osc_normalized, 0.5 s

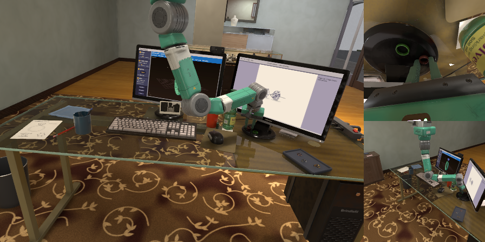R -446 -205 28, -8 -31 -95, 96 -26 1, 23. Base. Camera -103 969 528, 2 -92 -40, -100 -5 7

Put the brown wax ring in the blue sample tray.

[-0.014, 0.083, 0.196, -0.001, -0.005, -0.027, 0.61, 0.000, 0.000, 0.000]
